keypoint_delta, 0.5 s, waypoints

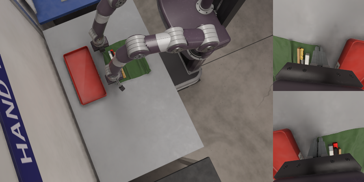R -230 1446 584, -1 100 0, 92 1 38, 7. L -140 1446 383, 0 100 0, -92 0 -38, 2. Base. Camera 1462, -1 98 22, 100 1 0

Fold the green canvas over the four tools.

R520472509507500502494500497 L517471506495500499503500502 B500500500
